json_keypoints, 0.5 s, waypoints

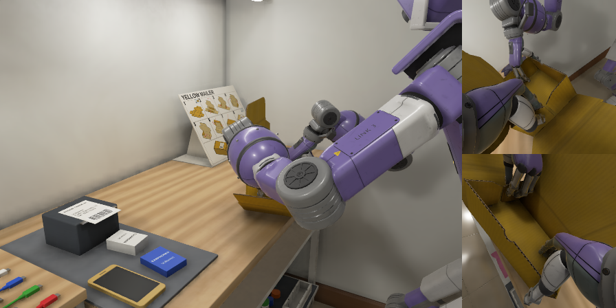R 430 -108 814, -14 -20 -97, 88 41 -22, 85, tips 14 -2 125, 21 98 125, 4 98 125, -10 100 121. L 462 101 824, 1 -1 -100, 2 100 -1, 0, tips 16 -41 123, 22 -53 126, 5 -51 123, -12 -49 120. Base. Camera 84 930 1214, 48 -83 -28, -86 -50 0
{"right": {"points": [446.9, -83.3, 930.2, 383.1, -129.4, 825.4, 475.9, -85.8, 802.5], "thumb": [14.0, -1.8, 125.0], "index": [21.0, 98.4, 125.4], "middle": [4.3, 98.3, 124.9], "ring": [-9.7, 100.1, 121.1]}, "left": {"points": [460.9, 102.9, 944.2, 462.5, 111.4, 824.1, 462.2, 91.4, 824.3], "thumb": [16.2, -40.7, 122.6], "index": [21.8, -52.9, 125.7], "middle": [4.7, -51.0, 123.2], "ring": [-11.9, -49.1, 120.1]}, "base": [0.0, 0.0, 0.000]}

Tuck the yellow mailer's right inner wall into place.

{"right": {"points": [432.5, -107.4, 928.4, 390.8, -165.6, 818.1, 469.6, -93.5, 803.0], "thumb": [14.8, -3.9, 123.9], "index": [21.0, 98.0, 125.4], "middle": [4.3, 98.5, 124.9], "ring": [-15.6, 94.2, 122.2]}, "left": {"points": [461.0, 103.9, 933.1, 461.0, 113.7, 813.1, 460.6, 93.7, 813.2], "thumb": [20.2, -74.2, 103.2], "index": [18.5, -29.7, 113.8], "middle": [4.8, -43.3, 119.2], "ring": [-11.5, -46.8, 119.0]}, "base": [-0.1, 0.0, 0.000]}
